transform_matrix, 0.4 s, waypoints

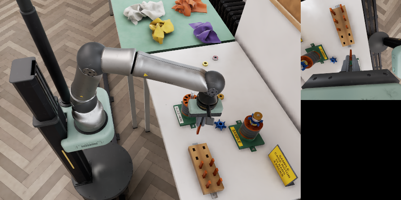R 470 -265 203, 0 0 -100, -98 20 0, 7. Base. Camera 176 -701 976, 14 60 -79, 97 -23 0
matrix: -0.203 -0.979 0.004 0.470 -0.979 0.203 -0.001 -0.265 0.000 -0.004 -1.000 0.203; gripper: 0.007
base: 0.000 0.000 0.000

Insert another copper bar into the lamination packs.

matrix: -0.592 -0.806 -0.002 0.490 -0.806 0.592 -0.002 -0.117 0.003 0.000 -1.000 0.212; gripper: 0.000
